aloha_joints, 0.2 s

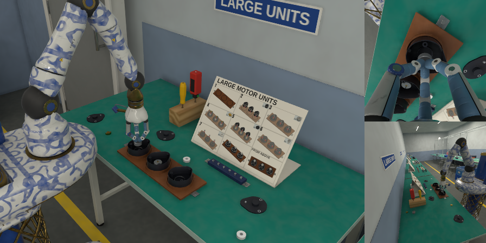R joints -9 31 -16 131 24 21 -27, 395 -32 77, -1 1 -100, 100 -2 -1, 0, tips 0 -9 146, 6 4 146, -7 3 146. Torso joints 588. Base. Camera -301 -1019 871, 59 62 -51, 73 -69 1
[-0.154, 0.537, -0.284, 2.290, 0.425, 0.374, -0.474, 0.00, 0.000, -0.009, 0.146, 0.006, 0.004, 0.146, -0.007, 0.003, 0.146, 0.588, 0.000, 0.000, 0.000]

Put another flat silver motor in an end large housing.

[-0.129, 0.574, -0.256, 2.289, 0.443, 0.333, -0.492, 0.00, 0.000, -0.006, 0.145, 0.003, 0.001, 0.144, -0.004, 0.001, 0.145, 0.588, 0.000, 0.000, 0.000]
